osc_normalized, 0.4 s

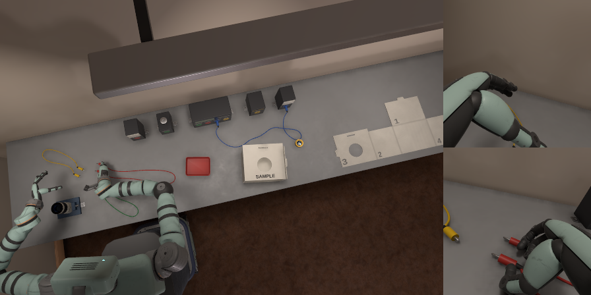R 556 114 16, 19 50 -85, 93 -36 0, 15, tips 14 20 91, 14 59 92, 5 36 62. L 524 255 215, 45 -65 -62, -82 -57 0, 81, tips 13 10 103, 18 -89 104, 3 -89 105. Base. Camera 247 -471 1510, 19 -5 -98, -23 -97 0

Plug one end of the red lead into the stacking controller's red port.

[0.007, 0.016, -0.079, -0.005, -0.012, 0.014, 0.81, 0.005, 0.035, -0.004, 0.006, -0.032, 0.000, 0.000, 0.000, 0.000, 0.000, 0.000, 0.000, 0.000, 0.000, 0.000, -1.00, 0.000, 0.000, 0.000, 0.000, 0.000, 0.000, 0.000, 0.000, 0.000, 0.000, 0.000, 0.000]
